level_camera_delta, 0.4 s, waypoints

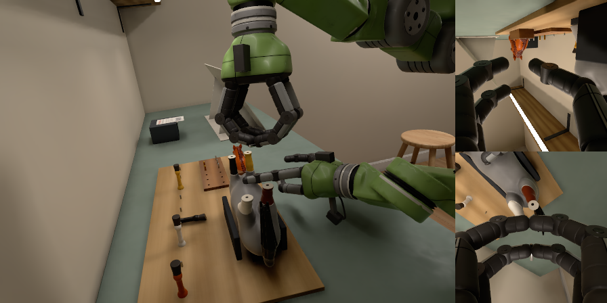R 31 146 364, -3 99 -16, 88 -4 -46, 0, tips 19 -8 130, 18 5 130, -18 7 131, -18 -8 131. L 85 279 526, -59 21 78, -80 -6 -60, 21, tips 18 4 145, 18 -33 147, -18 -33 146, -18 109 122. Base. Camera 359, -5 38 92, 99 12 0

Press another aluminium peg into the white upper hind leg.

R498495511501448509500t500501500i500498499m500496498r500504498 L502514500505500492501t500500500i500500500m500500500r500498502 B500500500
